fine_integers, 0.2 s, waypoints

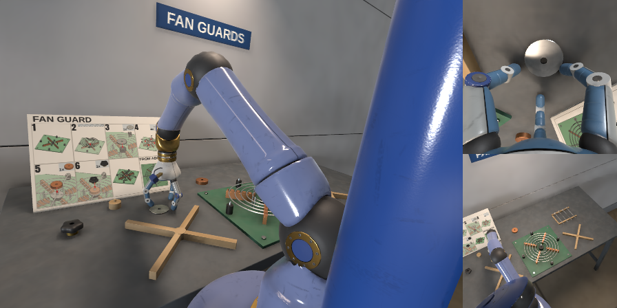R 611 4 14, -1 0 -100, 97 26 -1, 71, tips 0 -43 145, 38 22 145, -38 23 146. Base. Camera -93 288 395, 77 -59 -25, -59 -80 10
61135,432,1428,-19089,-24853,59,7141,0,-4341,14505,3781,2234,14544,-3753,2255,14572,0,0,0

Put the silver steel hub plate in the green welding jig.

60358,244,1502,-19081,-24824,89,8243,0,-4941,14605,4381,2534,14644,-4653,2655,14772,2,4,-1
